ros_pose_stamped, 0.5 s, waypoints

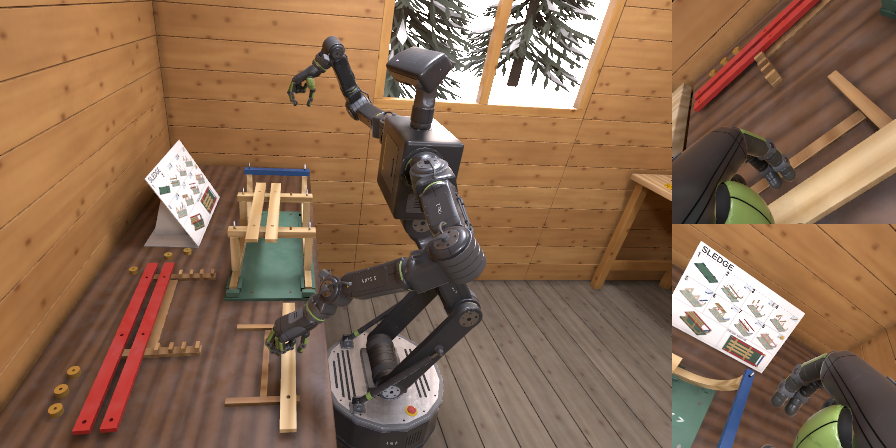R 359 -402 479, 0 0 -100, 98 -18 0, 34, tips 15 22 125, 24 71 126, 6 72 126, -10 40 66, -22 39 60. L 399 410 46, 0 1 -100, -100 0 0, 39, tips 15 -20 125, 24 -73 126, 6 -74 125, -10 -41 66, -21 -39 59. Base. Camera 412 1167 831, -12 -87 -48, -99 10 7
right_pose: {position: {x: 0.3593, y: -0.4024, z: 0.4791}, orientation: {x: 0.767, y: 0.642, z: 0.000, w: 0.000}}
right_gripper: {position: 0.0342}
right_thumb: {thumb_x: 0.0152, thumb_y: 0.0222, thumb_z: 0.1247}
right_index: {index_x: 0.0241, index_y: 0.0711, index_z: 0.1259}
right_middle: {middle_x: 0.0060, middle_y: 0.0716, middle_z: 0.1255}
right_ring: {ring_x: -0.0099, ring_y: 0.0400, ring_z: 0.0659}
right_little: {little_x: -0.0215, little_y: 0.0388, little_z: 0.0598}
left_pose: {position: {x: 0.3989, y: 0.4104, z: 0.0459}, orientation: {x: -0.706, y: 0.708, z: 0.000, w: 0.004}}
left_gripper: {position: 0.0386}
left_thumb: {thumb_x: 0.0152, thumb_y: -0.0201, thumb_z: 0.1247}
left_index: {index_x: 0.0242, index_y: -0.0733, index_z: 0.1257}
left_middle: {middle_x: 0.0064, middle_y: -0.0741, middle_z: 0.1255}
left_ring: {ring_x: -0.0099, ring_y: -0.0407, ring_z: 0.0656}
left_little: {little_x: -0.0214, little_y: -0.0386, little_z: 0.0592}
base: {forward: 0.0000, left: 0.0000, turn_left: 0.000}

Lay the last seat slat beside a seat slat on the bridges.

right_pose: {position: {x: 0.3595, y: -0.4024, z: 0.4790}, orientation: {x: 0.767, y: 0.642, z: 0.000, w: 0.000}}
right_gripper: {position: 0.0346}
right_thumb: {thumb_x: 0.0152, thumb_y: 0.0220, thumb_z: 0.1247}
right_index: {index_x: 0.0241, index_y: 0.0715, index_z: 0.1259}
right_middle: {middle_x: 0.0059, middle_y: 0.0713, middle_z: 0.1256}
right_ring: {ring_x: -0.0099, ring_y: 0.0399, ring_z: 0.0659}
right_little: {little_x: -0.0211, little_y: 0.0387, little_z: 0.0593}
left_pose: {position: {x: 0.3993, y: 0.4102, z: 0.0226}, orientation: {x: -0.706, y: 0.708, z: 0.000, w: 0.004}}
left_gripper: {position: 0.0383}
left_thumb: {thumb_x: 0.0155, thumb_y: -0.0204, thumb_z: 0.1246}
left_middle: {middle_x: 0.0064, middle_y: -0.0733, middle_z: 0.1249}
left_ring: {ring_x: -0.0099, ring_y: -0.0407, ring_z: 0.0653}
left_little: {little_x: -0.0212, little_y: -0.0387, little_z: 0.0592}
